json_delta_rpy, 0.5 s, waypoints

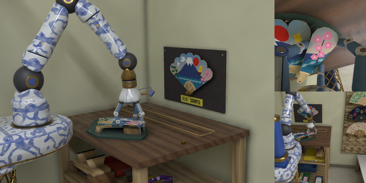R 421 -156 63, 5 1 -100, -81 -58 -5, 71, tips 0 -36 147, 41 25 146, -39 25 146. Base. Camera -391 -1358 473, 56 80 -19, 82 -58 -3

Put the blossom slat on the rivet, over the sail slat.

{"arm": {"position": {"x": 0.2, "y": 11.7, "z": -10.0}, "rotation": {"roll": -0.6, "pitch": 0.4, "yaw": 0.1}, "grip": 0.39, "thumb": {"thumb_x": 0.0, "thumb_y": 3.7, "thumb_z": -0.6}, "index": {"index_x": -0.3, "index_y": -2.3, "index_z": -0.1}, "middle": {"middle_x": 0.0, "middle_y": -1.9, "middle_z": 0.0}}, "base": {"forward": -0.1, "left": 0.0, "turn_left": 0.0}}
